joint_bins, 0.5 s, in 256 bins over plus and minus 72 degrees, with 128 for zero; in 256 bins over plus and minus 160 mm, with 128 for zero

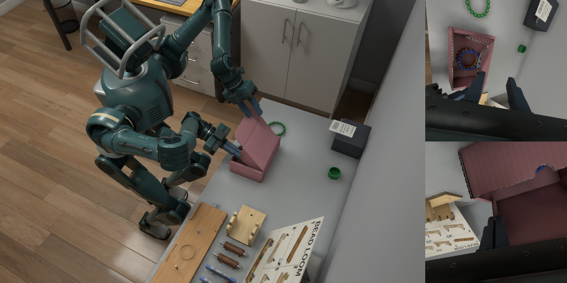R joints 111 15 -119 131 -144 102 134, 457 -77 113, 92 -15 -37, 19 98 7, 2. L joints 139 21 -115 109 -83 62 -13, 477 34 224, 57 -8 -82, 81 -11 58, 40. Torso joints 265. Base. Camera 692 -789 1127, -27 57 -78, 93 35 -6

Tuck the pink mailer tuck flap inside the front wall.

128 128 128 128 128 128 128 0 126 128 126 136 122 125 137 92 128 128 128 128
